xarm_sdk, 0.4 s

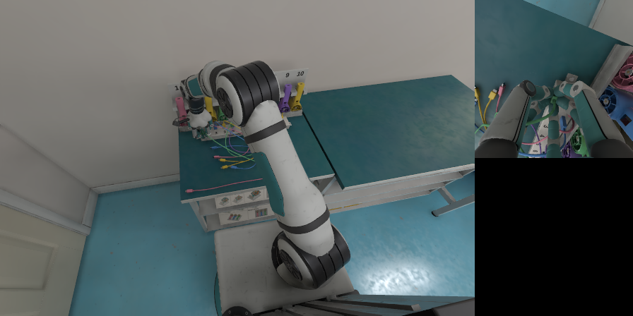R 643 231 55, 0 0 -100, 82 -57 0, 10, tips 0 -14 143, 14 -6 144, 7 9 143, -9 11 144, -12 -5 143. Base. Head -10 56. Camera 13 176 756, 55 -10 -83, -17 -99 0
arm.set_servo_cartesian([643.3, 230.6, 55.1, 179.9, 0.2, 55.4])
arm.set_gripper_position(56)
arm.move_thumb(0.0, -13.6, 143.3)
arm.move_index(13.6, -5.6, 144.3)
arm.move_middle(6.8, 9.3, 142.6)
arm.move_ring(-8.9, 11.4, 144.2)
arm.move_little(-11.7, -4.9, 142.6)
base.move(0.0, 0.0, 0.0)
head.move(-9.8, 55.8)

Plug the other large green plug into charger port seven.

arm.set_servo_cartesian([642.0, 231.5, 56.3, 179.8, 0.1, 55.4])
arm.set_gripper_position(0)
arm.move_thumb(0.0, -8.9, 141.5)
arm.move_index(4.7, -1.6, 139.4)
arm.move_middle(2.2, 3.7, 139.2)
arm.move_ring(-2.4, 3.3, 139.2)
arm.move_little(-5.4, -1.8, 139.8)
base.move(0.0, -0.1, 0.0)
